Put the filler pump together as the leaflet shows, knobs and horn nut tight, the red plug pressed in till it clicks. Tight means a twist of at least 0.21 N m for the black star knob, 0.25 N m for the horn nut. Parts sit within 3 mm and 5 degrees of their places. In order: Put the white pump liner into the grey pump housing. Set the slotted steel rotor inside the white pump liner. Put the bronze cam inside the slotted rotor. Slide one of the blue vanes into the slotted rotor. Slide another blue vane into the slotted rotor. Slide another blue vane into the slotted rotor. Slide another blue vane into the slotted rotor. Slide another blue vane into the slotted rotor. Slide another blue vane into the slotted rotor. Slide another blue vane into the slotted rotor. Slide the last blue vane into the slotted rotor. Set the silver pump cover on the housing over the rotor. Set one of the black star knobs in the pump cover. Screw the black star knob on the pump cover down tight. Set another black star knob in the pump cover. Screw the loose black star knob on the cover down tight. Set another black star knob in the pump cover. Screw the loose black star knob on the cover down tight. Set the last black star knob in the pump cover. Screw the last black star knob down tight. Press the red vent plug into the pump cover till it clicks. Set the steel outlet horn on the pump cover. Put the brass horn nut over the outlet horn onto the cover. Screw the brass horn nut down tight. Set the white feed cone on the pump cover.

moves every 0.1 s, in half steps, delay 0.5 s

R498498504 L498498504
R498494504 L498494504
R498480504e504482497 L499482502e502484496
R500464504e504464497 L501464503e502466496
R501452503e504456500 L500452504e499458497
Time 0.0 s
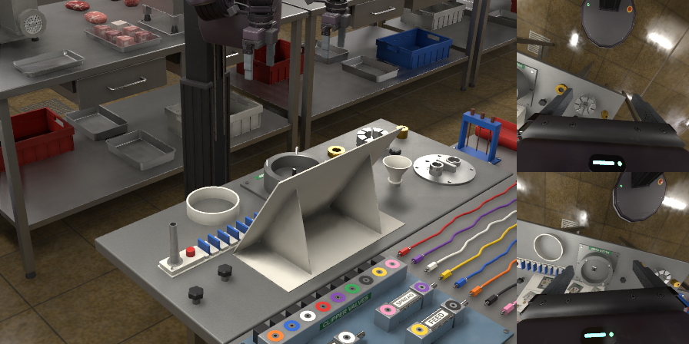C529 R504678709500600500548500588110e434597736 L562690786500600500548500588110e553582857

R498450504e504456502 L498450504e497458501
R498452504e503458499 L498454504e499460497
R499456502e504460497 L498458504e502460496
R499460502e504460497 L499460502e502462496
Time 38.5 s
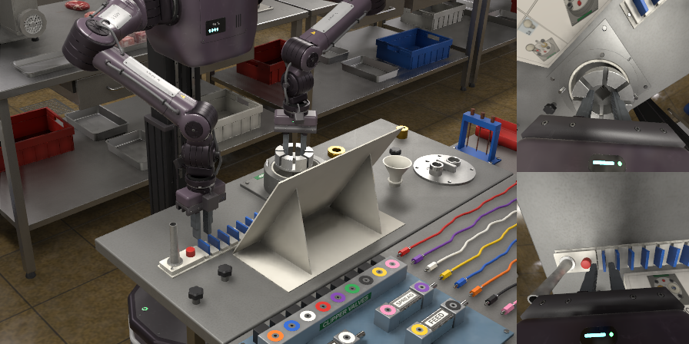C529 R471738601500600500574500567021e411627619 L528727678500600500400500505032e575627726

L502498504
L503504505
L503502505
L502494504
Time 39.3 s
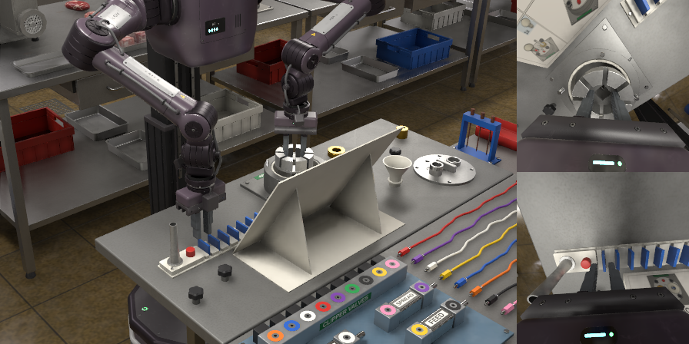C529 R471738601500600499574500567021e411627619 L529729678500600500400500505032e575628727

hold
hold
hold
L497492503
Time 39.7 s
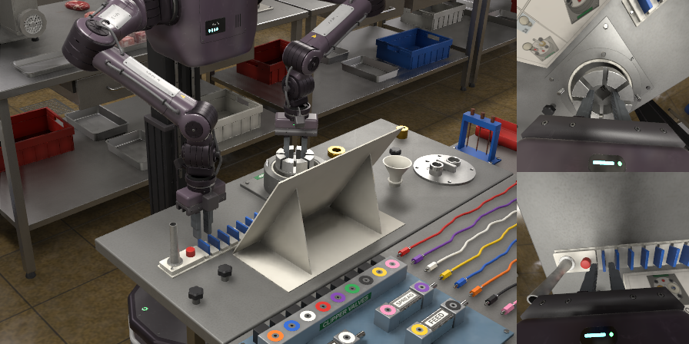C529 R471738601500600499574500567021e411627619 L529729678500600500400500505032e575628727

L497498503
L500506503
L500512503
L499516504
L500516506
L500514503
L499512501
L499510504
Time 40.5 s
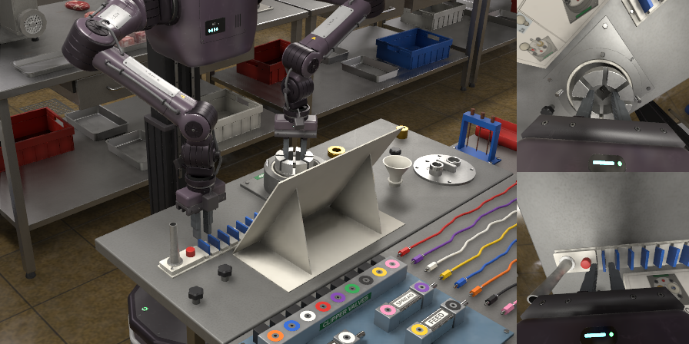C529 R471738601500600499574500567021e411627619 L529731678500600500400500505032e575629726

L499506504
L500502503
L500498503
hold
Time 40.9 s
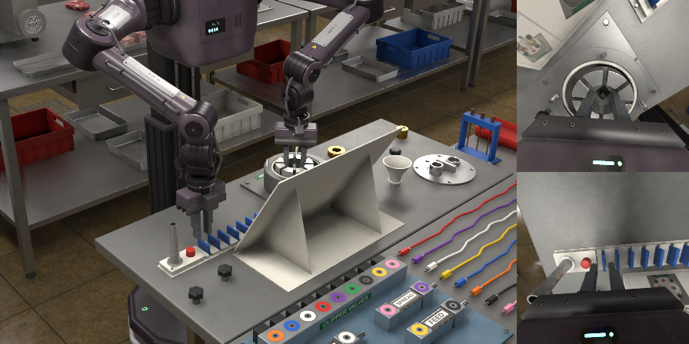C529 R471738601500600499574500567021e411627619 L529737678500600500400500505032e574633725

hold
hold
L499498501500500500490
hold
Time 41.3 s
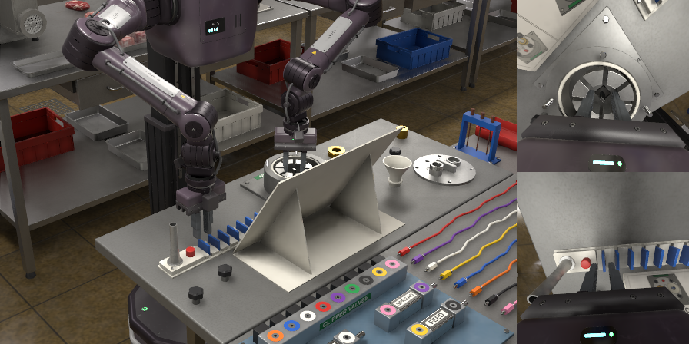C529 R471738601500600499574500567021e411627619 L529740678500600500400500505032e573635725

hold
hold
hold
hold
hold
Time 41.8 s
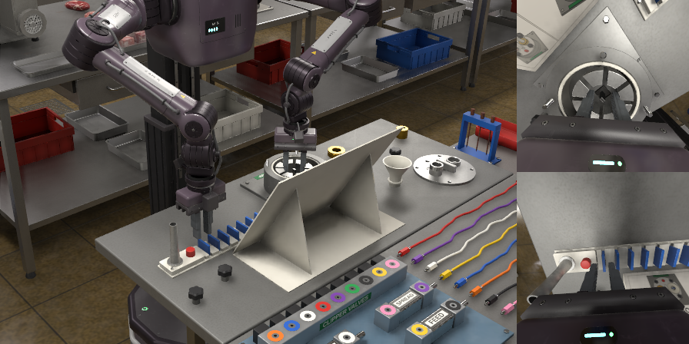C529 R471738601500600499574500567021e411627619 L529740678500600500400500505032e573635725

hold
hold
hold
L500498503
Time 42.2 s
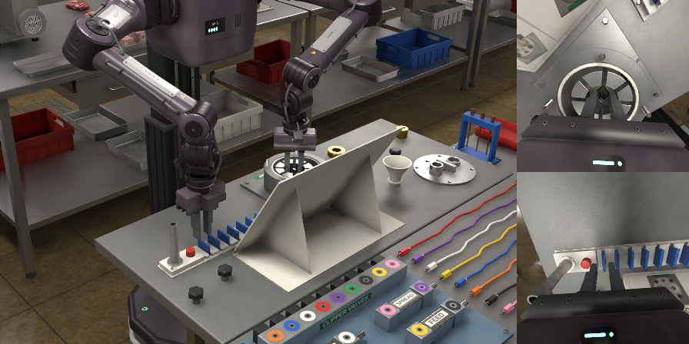C529 R471738601500600499574500567021e411627619 L528740678500600500400500505022e573635725

hold
hold
L502498504
L503498505
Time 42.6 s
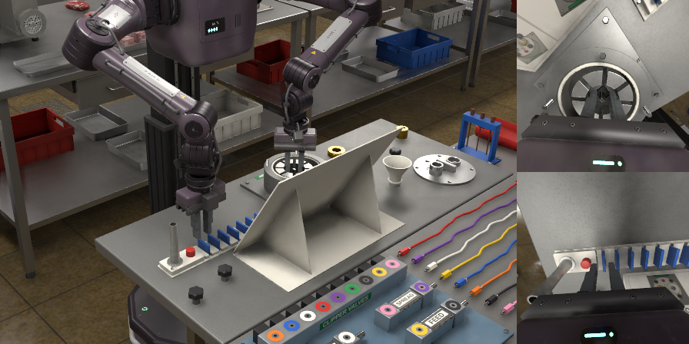C529 R471738601500600499574500567021e411627619 L529740678500600500400500505022e573635725

hold
L500500506
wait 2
L500470503
L502440504500500500536
L511418512500496500500
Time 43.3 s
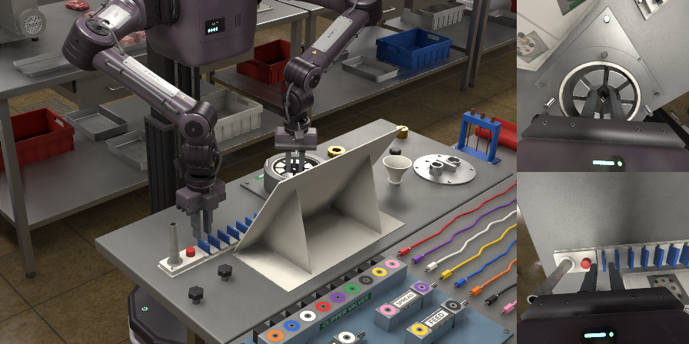C529 R471738601500600499574500567021e411627619 L529740679500600500400500505022e574634725

L523408526500490500500
L547434547500482500500
L571472568500474500500
R500496503500500500500 L587500585500466500500
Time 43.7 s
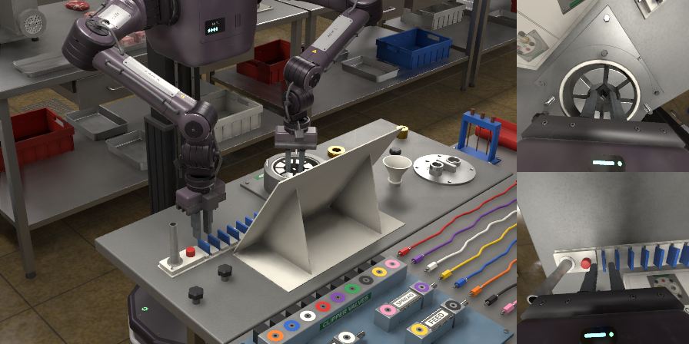C529 R471738601500600499574500567021e411627619 L529737679500600500400500505022e574633726

L598512595500462500500
R500498503 L601516597500460500500e518504636
L601520597500460500500e504504634
L598520598500460500500e491508628
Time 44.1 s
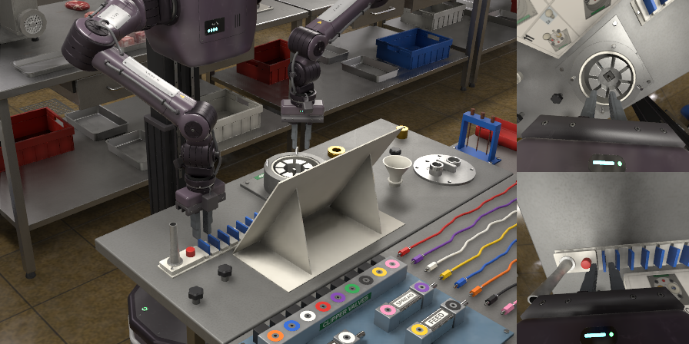C529 R471738601500600500574500567021e411627619 L535720684500600500400500498022e580624736

L599520596501460499500
L599520596501460499500
L599520596500460500500
L599520596500462500500
